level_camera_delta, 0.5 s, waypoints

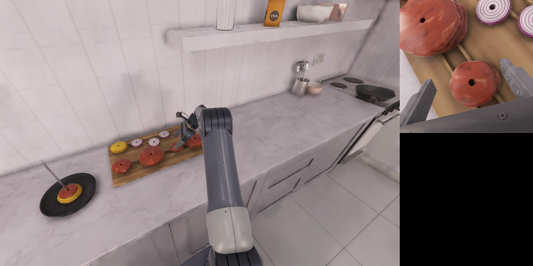R -132 617 684, -64 76 -8, -11 1 99, 88. Base. Camera 701, 0 63 77, 100 0 0

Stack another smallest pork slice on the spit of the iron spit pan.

R497535501 B500500500
